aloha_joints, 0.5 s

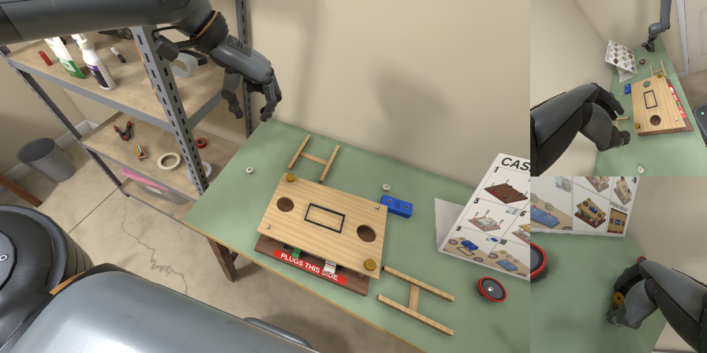R joints 3 103 -71 111 7 -42 144, 324 -575 836, -1 -1 -100, 46 -89 1, 40, tips 16 18 123, 26 75 124, 6 75 125, -13 40 67. L joints 86 98 -70 128 126 -56 -25, 469 179 1198, 0 0 -100, -34 94 0, 32, tips 17 -22 123, 26 -71 125, 6 -71 125, -13 -40 66. Torso joints 747. Base. Camera 119 26 1493, 57 20 -80, 34 -94 0
[1.501, 1.715, -1.217, 2.240, 2.199, -0.978, -0.437, 0.34, 0.017, -0.022, 0.123, 0.026, -0.071, 0.125, 0.006, -0.071, 0.125, -0.013, -0.040, 0.066, 0.051, 1.792, -1.240, 1.935, 0.127, -0.733, 2.515, 0.42, 0.016, 0.018, 0.123, 0.026, 0.075, 0.124, 0.006, 0.075, 0.125, -0.013, 0.040, 0.067, 0.747, 0.000, 0.000, 0.000]

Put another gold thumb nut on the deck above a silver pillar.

[1.501, 1.716, -1.217, 2.241, 2.201, -0.979, -0.438, 0.34, 0.017, -0.022, 0.123, 0.026, -0.071, 0.125, 0.006, -0.071, 0.124, -0.013, -0.040, 0.066, 0.050, 1.802, -1.238, 1.939, 0.129, -0.730, 2.516, 0.28, 0.017, 0.025, 0.123, 0.026, 0.068, 0.124, 0.006, 0.065, 0.125, -0.013, 0.040, 0.066, 0.747, 0.000, 0.000, 0.000]
